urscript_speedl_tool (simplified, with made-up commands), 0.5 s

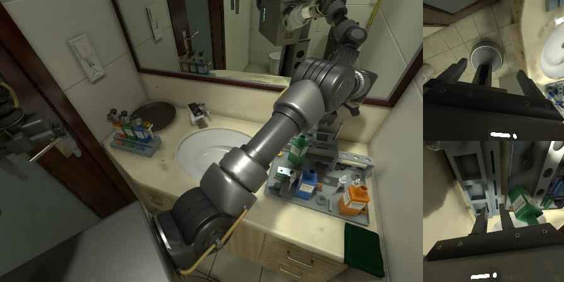R 355 569 604, -24 97 7, -22 2 -97, 26. L -424 347 305, 0 100 0, 84 0 55, 110. Base. Camera 690, -6 71 70, 100 9 0

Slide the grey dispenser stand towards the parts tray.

right: speedl(in_tool([0.043, -0.021, 0.055, 0.00, -0.01, 0.14]), a=5)
right: rq_move(196)
left: speedl(in_tool([0.000, 0.000, 0.000, 0.00, 0.00, 0.00]), a=5)
left: rq_move(0)
set_base([0.000, 0.000, 0.000])
